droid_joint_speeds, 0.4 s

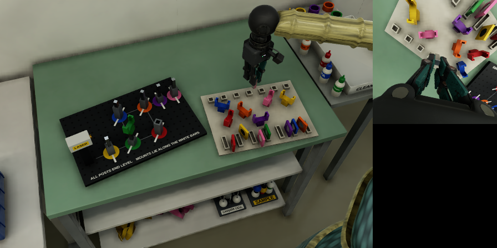R joints 109 51 82 104 102 93 -134, 727 -246 924, 1 0 -100, -12 99 0, 11. Torso joints 461. Camera 82 354 1849, 51 -27 -81, -49 -87 -1

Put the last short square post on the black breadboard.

[0.08, -0.39, -0.01, -0.12, 0.13, -0.04, 0.89, 0.92, 0.000]
